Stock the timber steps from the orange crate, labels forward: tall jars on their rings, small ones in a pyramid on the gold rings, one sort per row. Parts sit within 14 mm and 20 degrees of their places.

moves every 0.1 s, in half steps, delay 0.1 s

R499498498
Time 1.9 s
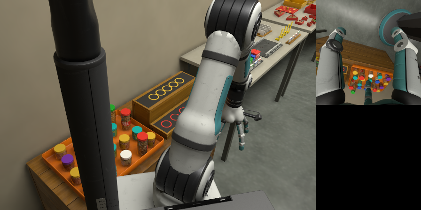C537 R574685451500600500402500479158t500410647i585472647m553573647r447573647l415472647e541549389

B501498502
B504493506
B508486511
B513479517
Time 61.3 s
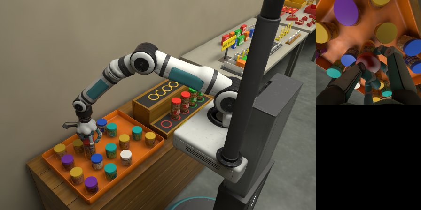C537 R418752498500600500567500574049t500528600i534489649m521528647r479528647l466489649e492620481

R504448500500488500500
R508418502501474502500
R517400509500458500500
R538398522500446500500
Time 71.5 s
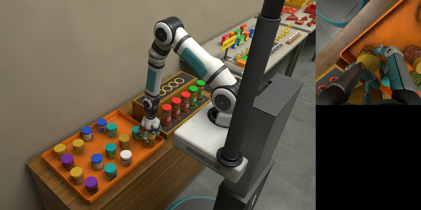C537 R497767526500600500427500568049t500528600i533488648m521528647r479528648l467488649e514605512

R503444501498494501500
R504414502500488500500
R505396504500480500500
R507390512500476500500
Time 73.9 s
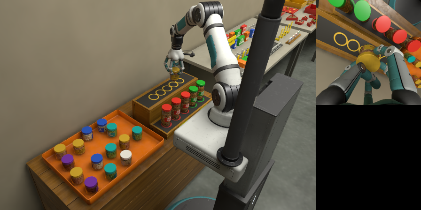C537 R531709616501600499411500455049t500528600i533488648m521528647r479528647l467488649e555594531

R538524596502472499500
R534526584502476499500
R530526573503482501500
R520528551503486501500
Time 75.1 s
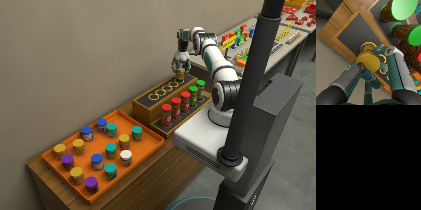C537 R542727645500600499430500428049t500528600i533488648m521528647r479528647l467488649e559634549

hold
R501496497
hold
hold
R500496496
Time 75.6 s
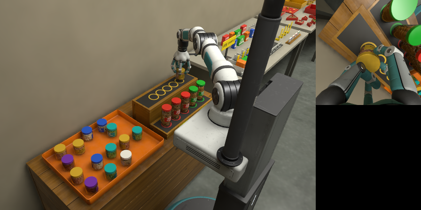C537 R542727645501600500430500428049t500528600i533488648m521528647r479528647l467488649e559633549

hold
R500496496
hold
hold
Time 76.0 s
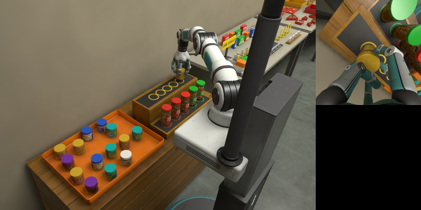C537 R542727645501600500430500428049t500528600i533488648m521528647r479528647l467488649e559633549

R499508494
R498520492
R498520492
R500510496501500502500
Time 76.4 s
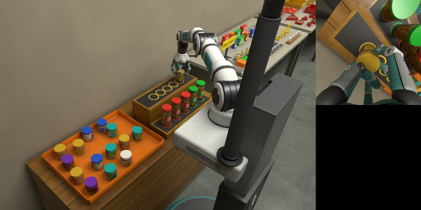C537 R542730644501600500430500428049t500528600i533488648m521528647r479528647l467488649e559634549

hold
R501500497
hold
hold
Ri510497500m506508500r494508500l490497500
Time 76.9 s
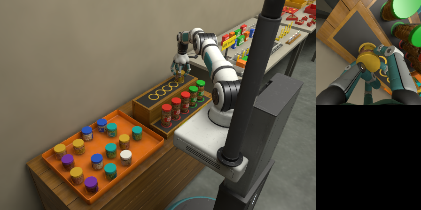C537 R542731644500600500430500428049t500528600i534488648m521528647r479528647l467488648e559634549

Ri511496500m507509500r493509500l489496500
Rm506509499
R501498497i509497499m505507499r495507499l491497499
Ri502500499m501502500r499502499l498500499
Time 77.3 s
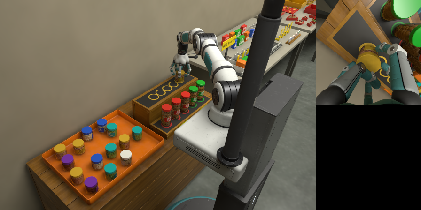C537 R542731644500600500430500428061t500528600i542485648m526535647r474535647l459485648e559634549

Ri499501499m499500501l500501499
Rr501499500l502502499
hold
hold
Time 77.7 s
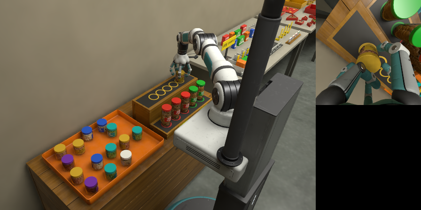C537 R542731644500600500430500428063t500528600i544485647m527537647r473537647l457485647e559634549

hold
R501474497500502500500
R499454494500506500500
R488448479500512500500
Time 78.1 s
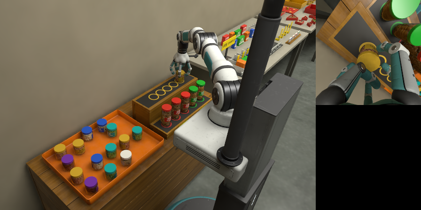C537 R542728644500600500429500429063t500528600i543485647m527537647r473536647l457486647e559633549

R475456459500518500500
R459466436500526500500
R448480417500534500500
R440492403500540500500
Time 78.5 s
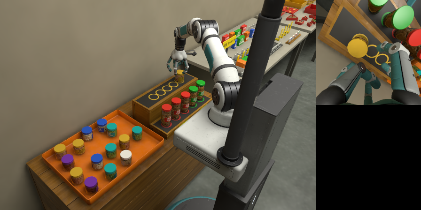C537 R535720634500600500419500442063t500528600i543486647m527537647r473536647l457486647e557617544

R437500397500544500500
R434504395498546501500
R434508395498548501500
R435514397498548501500
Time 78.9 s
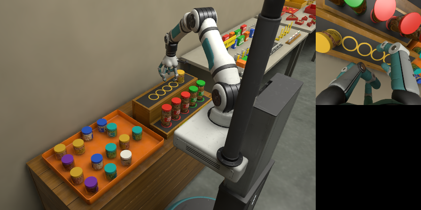C537 R521720611500600501404500473063t500528600i543486647m527537647r473536647l457486647e550600534

R436516398498550501500
R436518398498552501500
R436520398498552501500
R437522397500552500500
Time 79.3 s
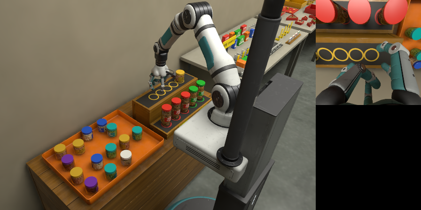C537 R506725589500600500401500511063t500528600i543486647m527537647r473536647l457486647e542592525

R437522400500552500500
R437524400498552501500
R437526400498552501500
R439530401498550501500
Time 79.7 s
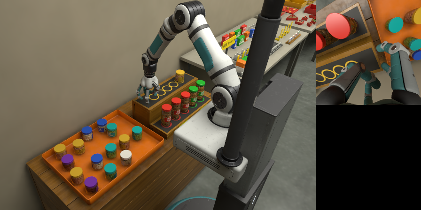C537 R491730566500600500413500549063t500528600i543486647m527537647r473536647l457486647e533589516

R439532401498550501500
R438532402499550503500
R439536404499548503500
R441540404498546501500
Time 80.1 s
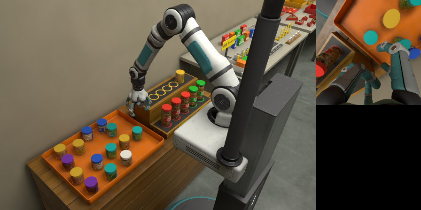C537 R477738544500600500438500578063t500528600i543486647m527537647r473536647l457486647e523590508

R442544406500544500500
R447546415500538500500
R455548429499532503500
R471544452499524503500
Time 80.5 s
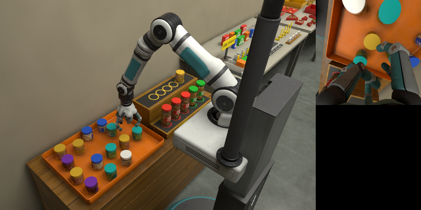C537 R464748525501600501464500593063t500528600i543486647m527537647r473536647l457486647e511597500

R486534476498516501500
R495518491498508501500
R501506497
hold
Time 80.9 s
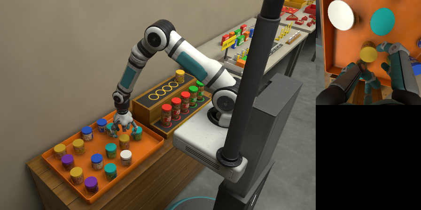C537 R461755519501600500475500597063t500528600i543486647m527537647r473536647l457486647e505603497

hold
hold
hold
R504498502
R505498504
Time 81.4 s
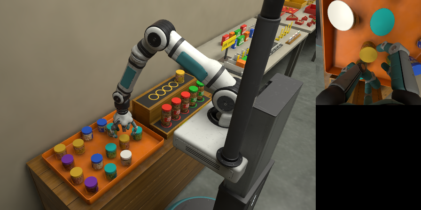C537 R461755519500600500474500597063t500528600i543486647m527537647r473536647l457486647e505603497

hold
hold
hold
R503526501
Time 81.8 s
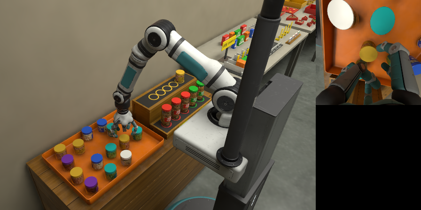C537 R461755520500600500474500597063t500528600i543486647m527537647r473536647l457486647e506603498

R503552501501500502500
R503556501
R502542499
R503526498
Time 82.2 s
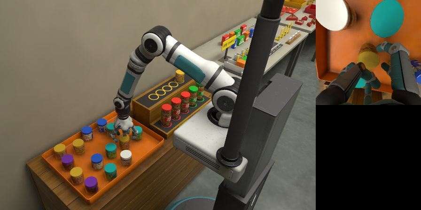C537 R461765520500600500474500597063t500528600i543486647m527537647r473536647l457486647e502610499

R503514501
hold
hold
hold
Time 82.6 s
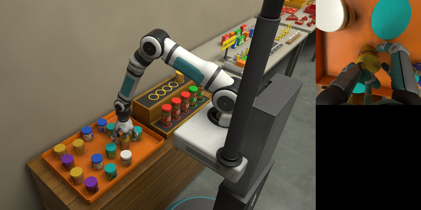C537 R461768520500600500474500597063t500528600i543486647m527537647r473536647l457486647e501613500

Ri489504500m494492499r506492500l511504500
hold
Ri489504500l511504500
Ri492503499m497496500l507502500
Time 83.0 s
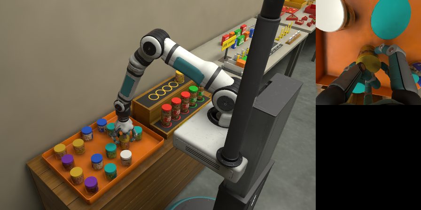C537 R461768520500600500474500597053t500528600i536488647m522531646r478530647l465489647e501613500

Ri487504498l510503499
Ri486504496m498496500r502498499l513504497
Ri485504496m497495500r504497500l515504496
Ri483504494m496493499r505495499l518504494
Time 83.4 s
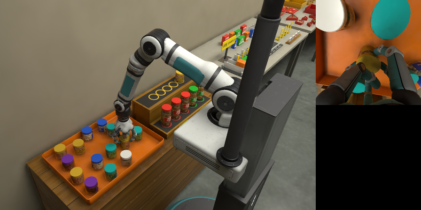C537 R461768520500600500474500597051t500528600i534489648m521529647r479529647l466490648e501613500

Ri482504493m495492498r505494498l518503493
Rm495492496r505493497
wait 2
R503472498500498500500
R502442499500492500500
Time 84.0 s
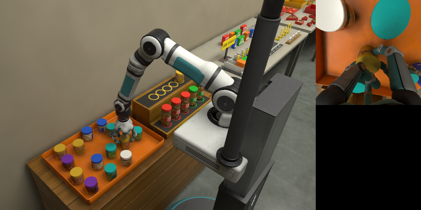C537 R461768520500600500474500597049t500528600i534488648m521528647r480528647l467489648e501613500

R501410502501482502500
R506390506500472500500
R518390524500468500500
R532402549499466498500
